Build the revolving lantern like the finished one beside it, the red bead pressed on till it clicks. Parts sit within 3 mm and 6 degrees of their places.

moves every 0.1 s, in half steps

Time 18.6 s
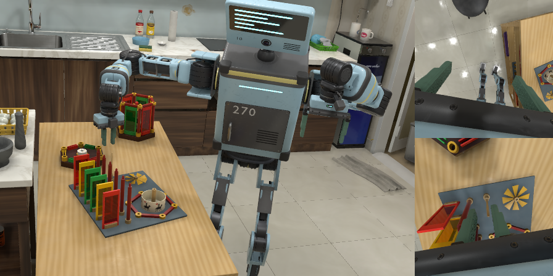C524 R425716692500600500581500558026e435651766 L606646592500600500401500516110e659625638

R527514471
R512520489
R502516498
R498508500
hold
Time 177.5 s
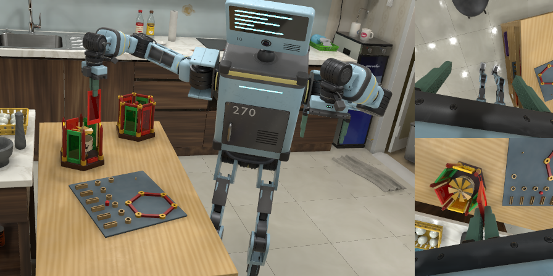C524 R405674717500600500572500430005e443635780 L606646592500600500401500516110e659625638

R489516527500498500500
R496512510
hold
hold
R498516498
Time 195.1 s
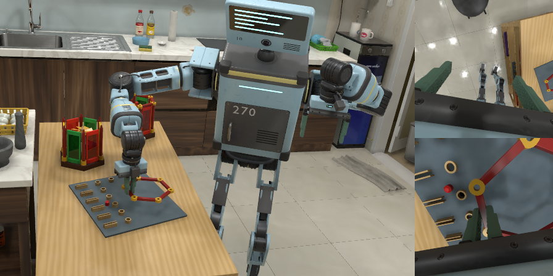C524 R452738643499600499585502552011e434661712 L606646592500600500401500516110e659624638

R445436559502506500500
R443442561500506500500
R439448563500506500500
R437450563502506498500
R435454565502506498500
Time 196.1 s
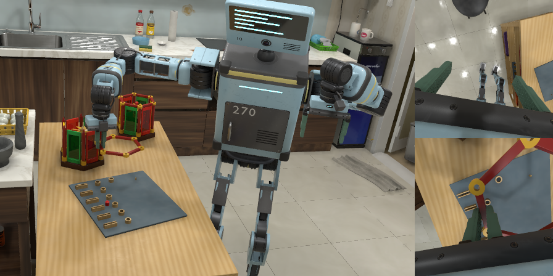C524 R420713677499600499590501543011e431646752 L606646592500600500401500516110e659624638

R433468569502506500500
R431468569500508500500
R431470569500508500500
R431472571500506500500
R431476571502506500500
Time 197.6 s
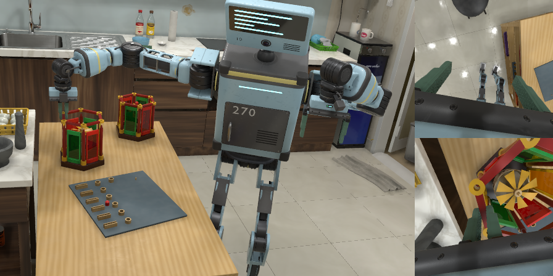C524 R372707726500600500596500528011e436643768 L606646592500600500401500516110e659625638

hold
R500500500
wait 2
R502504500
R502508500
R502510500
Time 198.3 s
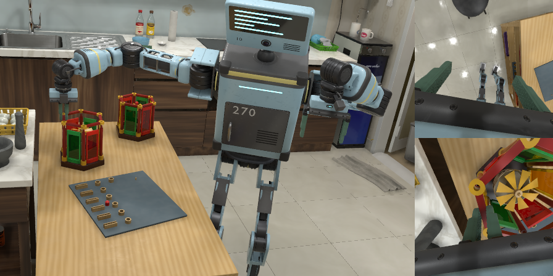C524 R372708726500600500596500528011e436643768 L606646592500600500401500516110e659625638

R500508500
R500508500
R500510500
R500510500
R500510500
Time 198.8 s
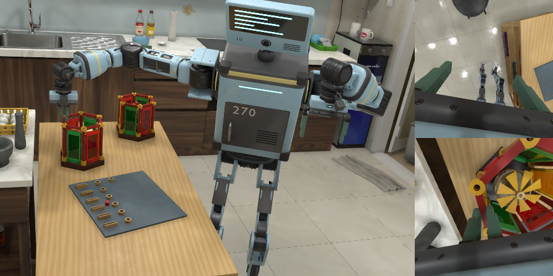C524 R372711726500600500596500528011e435643767 L606646592500600500401500516110e659625638

R500510500
R500512500
R500510500
hold
hold
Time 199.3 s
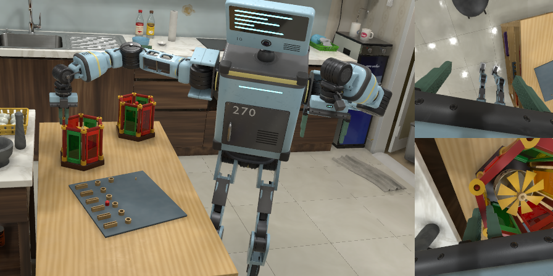C524 R372713726500600500596500528011e435643767 L606646592500600500401500516110e659625638

hold
R500504500500502500513
hold
R500502500500500500500
hold
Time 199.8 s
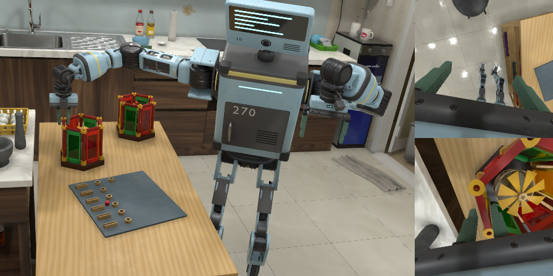C524 R372713726500600500596500528024e435643767 L606646592500600500401500516110e659625638

R500492500
R500478500
R506468494500496500500e502504508
R517466477500488500500e502500506
R530474459500478500500e500494500
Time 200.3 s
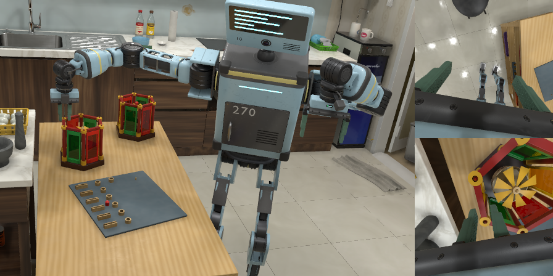C524 R375707723500600500594500534024e436643768 L606646592500600500401500516110e659624638

R543486442500470500500e498498496
R549494432500464500500e498502494
R551504430500462500500e491504482
R551510430500462500500
R551514430500462500500
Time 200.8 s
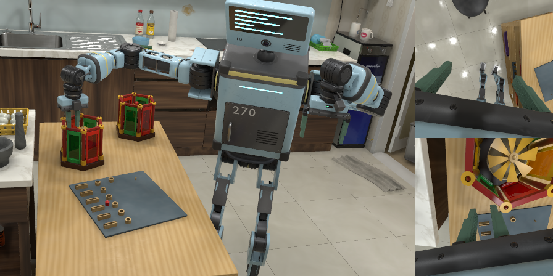C524 R388707705499600500577500563024e435643765 L606646592500600500401500516110e659625638

R551514430500462500500
R553516429500464498500
R553520429500464498500
R551522432500462500500
R549524432500462500500
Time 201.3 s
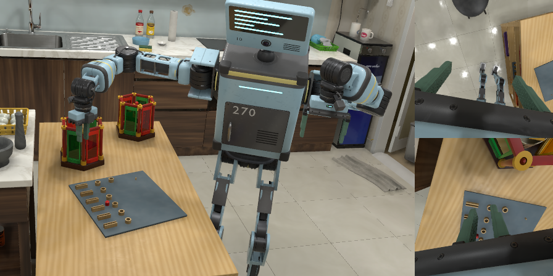C524 R402712686499600501550500586024e432645756 L606646592500600500401500516110e659625638

R551524432500464500500
R551528430498464500500
R551530430498462500500
R551532432500462500500
R551536432500464500500
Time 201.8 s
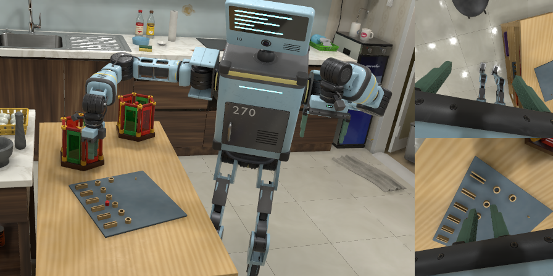C524 R414719668499600500521500598024e429649742 L606646592500600500401500516110e659625638

R551540430500464500500
R551544430500462500500
R551550432500462500500e507522428
R549560434500464498500e511522425
R545566438498468500500
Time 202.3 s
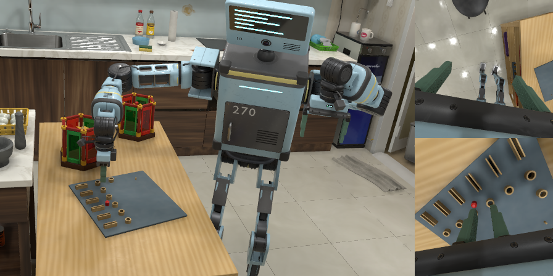C524 R429734648500600500483500598024e430655722 L606646592500600500401500516110e659624638

R536574452500474500500
R523568469500482500500
R509552486
R502532496
R500514500
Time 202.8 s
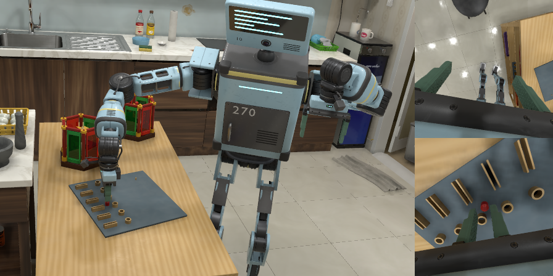C524 R433748642499600500472500596024e434662711 L606646592500600500401500516110e659625638

hold
hold
R500508502
R498516504
R500522502
R500522500
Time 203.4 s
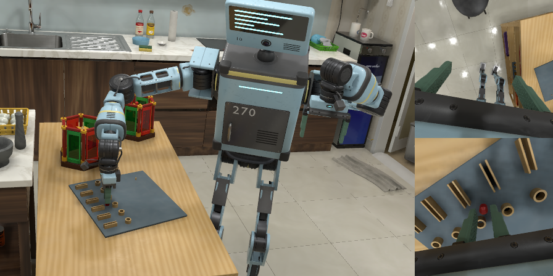C524 R433751642499600500472500596024e434664711 L606646592500600500401500516110e659625638

R500520500
R500516500
R500510500
hold
hold
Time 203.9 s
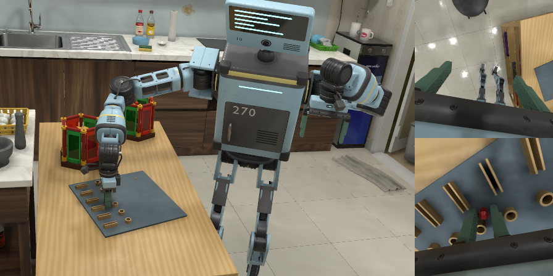C524 R433755642499600500472500596024e435665710 L606646592500600500401500516110e659625638

R500498500500500500476
hold
hold
hold
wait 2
R500488500
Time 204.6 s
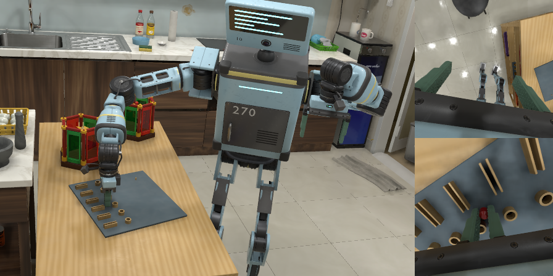C524 R433754642499600500472500596015e435665710 L606646592500600500401500516110e659625638

R500472500
R496450506
R493434516500504500500
R484424535500510500500
R474424553500514500500
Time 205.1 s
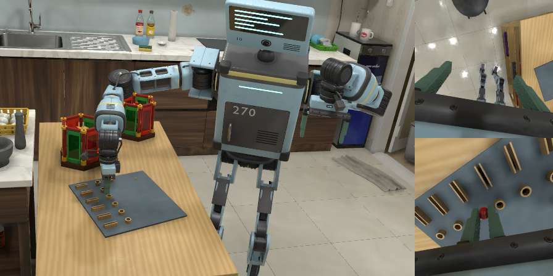C524 R431740646499600500476500597015e432659718 L606646592500600500401500516110e659625638

R467430566500516498500
R465436572500518498500
R464444576502520500500
R462448580502520500500
R460452582500520500500
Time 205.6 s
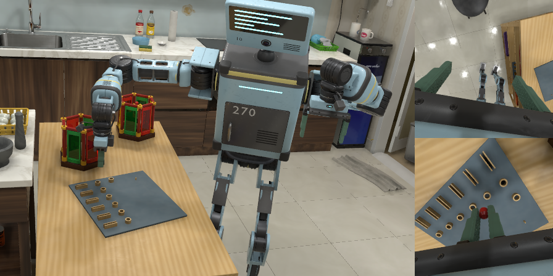C524 R423725663499600500491500600015e429650740 L606646592500600500401500516110e659625638

R458454584500520500500
R458458584500522500500
R458462586502522500500e518482577
R458466588502522498500e522488575
R458470586500522498500e523488569
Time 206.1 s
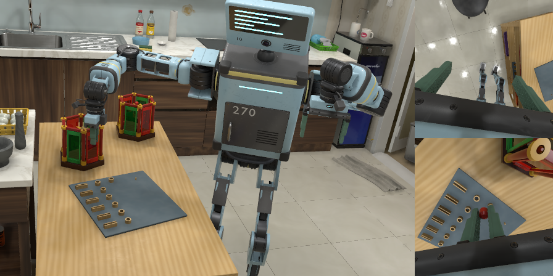C524 R411712689500600500513500599015e433644761 L606646592500600500401500516110e659625638

R456472588500522500500e525484563
R456474590500522500500e527486559
R454480592502524500500e529492557
R456484590502524500500
R454492590500522500500
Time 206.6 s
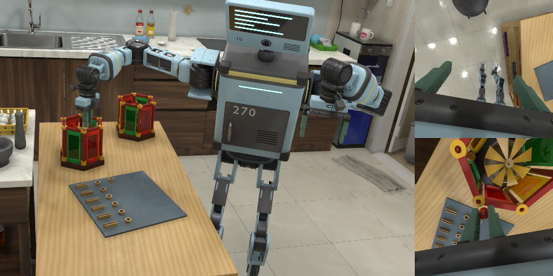C524 R399706714500600500535500594015e440641777 L606646592500600500401500516110e659624638

R456502590500522500500
R464520576500520502500
R473534555502514502500e509506514
R485536529502506500500e502512504
R494528508500502500500
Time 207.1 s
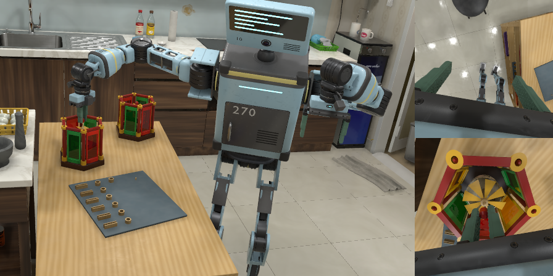C524 R391712732500600500548500588015e444641783 L606646592500600500401500516110e659625638

R500516500
hold
R500500500
hold
hold
R500506500
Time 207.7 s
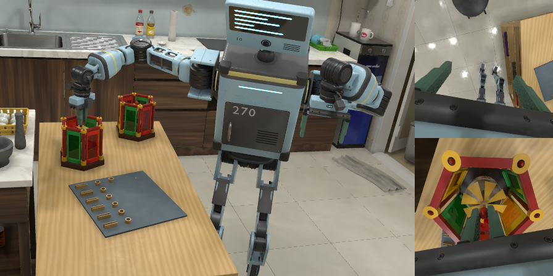C524 R391714732500600500548500588015e444641783 L606646592500600500401500516110e659625638

R500510500500500502500
R500508502
R500506502
R500508500
R500510500
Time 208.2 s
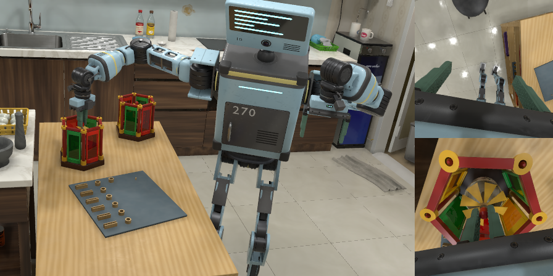C524 R391716732499600500548500588015e444641783 L606646592500600500401500516110e659625638

R500512500
R500510500
R500506500
hold
hold
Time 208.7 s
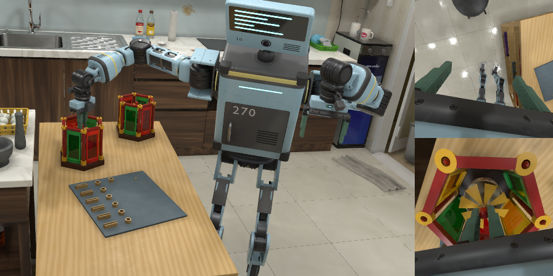C524 R391718732499600500548500588015e444641783 L606646592500600500401500516110e659625638

R500500500500500500510
R500500500500500500507
hold
hold
hold
R500492498
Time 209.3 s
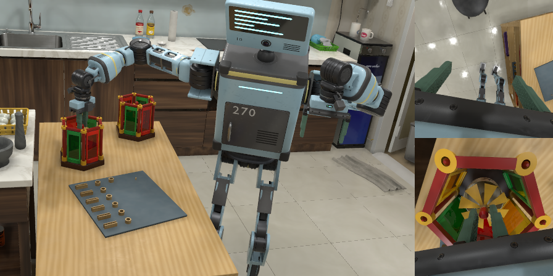C524 R391718732499600500548500588022e444641782 L606646592500600500401500516110e659625638

R500482498
R502478500
R502478502
R500484500500500498500
hold
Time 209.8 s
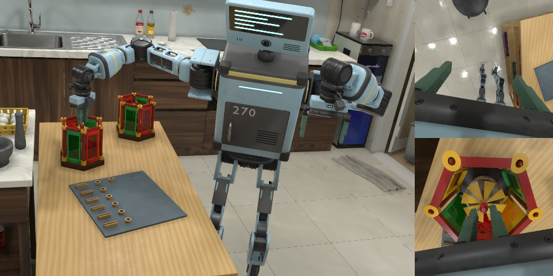C524 R391713732500600500548500588022e444640783 L606646592500600500401500516110e659625638

hold
R500500500500500500478
hold
hold
hold
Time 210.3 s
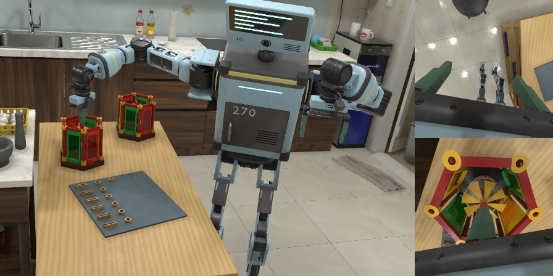C524 R391713732500600500548500588000e444640783 L606646592500600500401500516110e659625638

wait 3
R500504502
R500508500
R500508500
R500508500
R500510500e500508502
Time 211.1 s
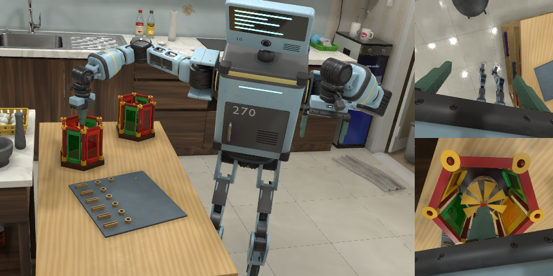C524 R391714732500600500548500588000e444640783 L606646592500600500401500516110e659625638

R500512500
R500516500
R500518500
hold
R500516502
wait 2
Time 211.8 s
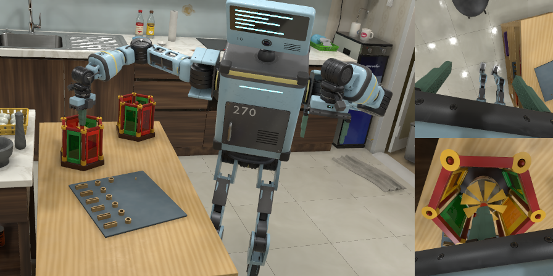C524 R391715732499600500548501588000e444641783 L606646592500600500401500516110e659624638

R500510500
R500502500
R498496500
R500492502500500500524
R500492500
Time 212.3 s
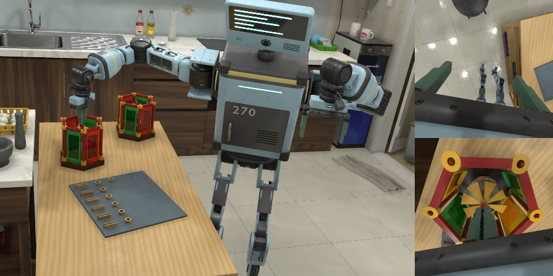C524 R391714732500600500548500588003e444641783 L606646592500600500401500516110e659624638

R500496500
hold
R500502500
R500510500
R500518500
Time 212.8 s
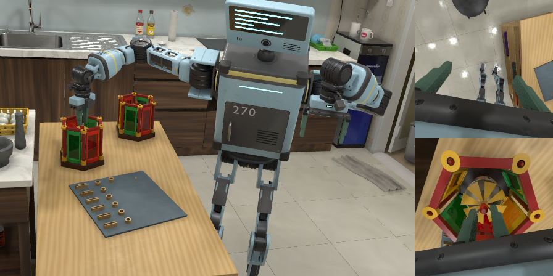C524 R391715732500600500548500588024e444641783 L606646592500600500401500516110e659624638

R500520500
R500518500
R500510500
hold
hold
R500500500500500500486
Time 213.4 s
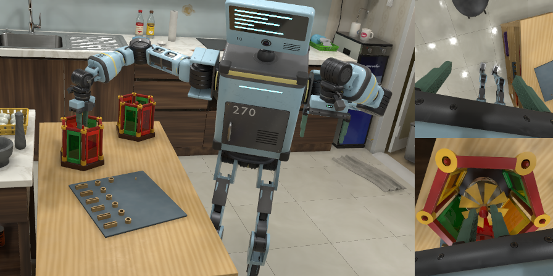C524 R391718732500600500548500588024e444641782 L606646592500600500401500516110e659624638

hold
hold
hold
R500498500
R500496500
R500494500
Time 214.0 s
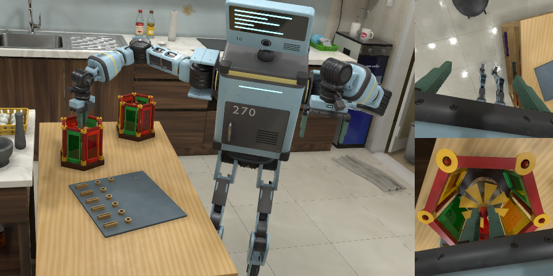C524 R391717732500600500548500588015e444641782 L606646592500600500401500516110e659624638

hold
hold
hold
R500504500
R500506500500500500511
R500506500
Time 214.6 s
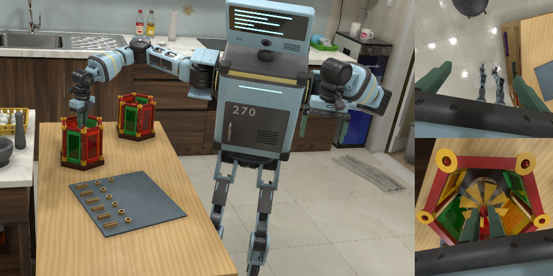C524 R391718732500600500548500588023e444641782 L606646592500600500401500516110e659624638

hold
hold
R500498500
R500486500e502504504
R500472500
R500458500
